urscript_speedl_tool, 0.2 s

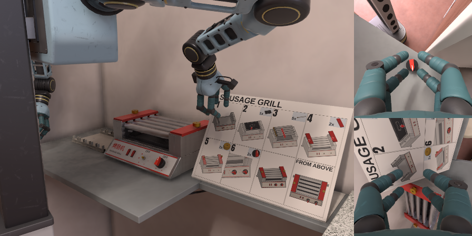R 120 204 942, 28 83 48, -57 55 -61, 33, tips 19 -24 131, 19 25 131, -19 25 131, -19 -25 131. L -566 364 1176, -8 84 -54, -99 0 15, 14, tips 19 15 131, 19 -15 131, -19 -16 131, -19 15 131. Base. Camera 445, 0 24 97, 100 1 0

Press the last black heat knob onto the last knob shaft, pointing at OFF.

speedl(in_tool([0.000, 0.000, 0.000, 0.00, 0.00, 0.00]), a=5) # right
rq_move(180) # right
set_thumb([0.000, 0.000, 0.000]) # right
set_index([0.000, 0.000, 0.000]) # right
set_middle([0.000, 0.000, 0.000]) # right
set_ring([0.000, 0.000, 0.000]) # right
speedl(in_tool([0.002, 0.000, 0.001, 0.00, 0.00, 0.00]), a=5) # left
rq_move(221) # left
set_thumb([0.000, 0.000, 0.000]) # left
set_index([0.000, 0.000, 0.000]) # left
set_middle([0.000, 0.000, 0.000]) # left
set_ring([0.000, 0.000, 0.000]) # left
set_base([0.000, 0.000, 0.00])
